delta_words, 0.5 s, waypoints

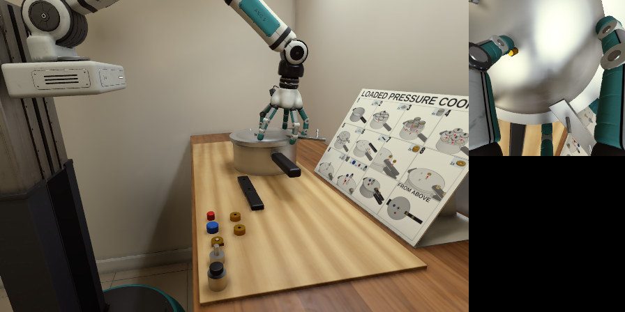R 148 196 868, -12 99 8, 81 15 -57, 127, tips 0 -73 147, 90 -29 145, 42 58 146, -41 57 146, -89 -29 145. Base. Camera 328, -1 30 96, 100 4 0

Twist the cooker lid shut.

R down 9 near 1 cw 1 close 16t500522499i500500500m488482500r512484500l500500500
